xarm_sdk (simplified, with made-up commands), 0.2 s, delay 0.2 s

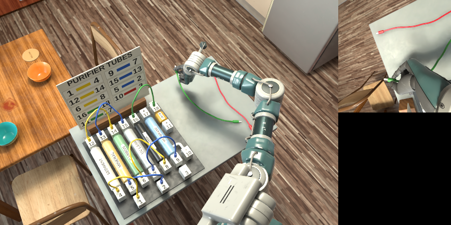R 548 -610 930, 85 -9 -52, -52 -23 -82, 0, tips 15 37 124, 16 59 125, 7 45 63, -10 42 56, -22 42 51. Base. Camera 132 190 2092, 25 -43 -87, -87 -49 -1
arm.set_servo_cartesian([547.9, -610.4, 930.0, -122.1, -14.1, -87.6])
arm.set_gripper_position(0)
arm.move_thumb(15.0, 37.4, 123.9)
arm.move_index(15.6, 59.0, 124.9)
arm.move_middle(7.0, 44.6, 62.9)
arm.move_ring(-10.4, 42.3, 56.0)
arm.move_little(-21.9, 41.7, 51.2)
base.move(0.0, 0.0, 0.0)

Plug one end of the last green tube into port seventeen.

arm.set_servo_cartesian([549.9, -564.1, 958.1, -117.0, 2.8, -93.8])
arm.move_thumb(18.0, 60.4, 113.8)
arm.move_index(20.7, 35.8, 114.8)
arm.move_middle(6.9, 44.6, 62.9)
arm.move_ring(-10.6, 42.5, 55.8)
arm.move_little(-21.5, 41.7, 51.2)
